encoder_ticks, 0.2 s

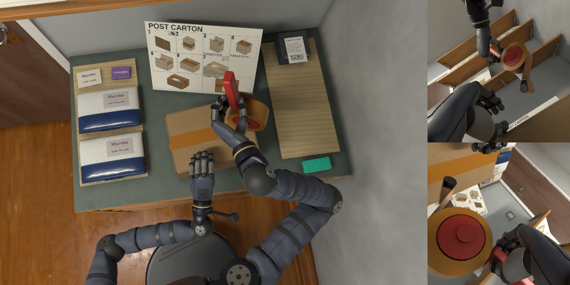R joints 55 74 -7 130 58 -82 -66, 490 -407 1288, 78 -62 -4, 56 73 -39, 16, tips 16 33 124, 22 65 126, 4 63 125, -12 60 120, -28 59 109. L joints 50 -16 -90 93 -57 -75 83, 428 -300 1070, 85 -44 -28, -25 12 -96, 19, tips 15 -28 124, 21 -62 125, 4 -62 125, -13 -63 122, -28 -65 109. Torso joints 672. Base. Camera 262 -232 2034, 20 -10 -97, -44 -90 0
2673,2886,1970,3522,2710,1110,1297,16,16,33,124,22,65,126,4,63,125,-12,60,120,-28,59,109,2618,1862,1018,3100,1399,1200,2998,19,15,-28,124,21,-62,125,4,-62,125,-13,-63,122,-28,-65,109,672,0,0,2048

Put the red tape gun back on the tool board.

2491,2908,2156,3507,2712,1143,1282,1,7,59,112,20,45,119,5,55,122,-11,55,119,-27,58,109,2616,1865,1012,3089,1393,1202,3009,33,13,-15,125,21,-62,125,4,-62,125,-12,-62,122,-28,-65,109,672,0,0,2048
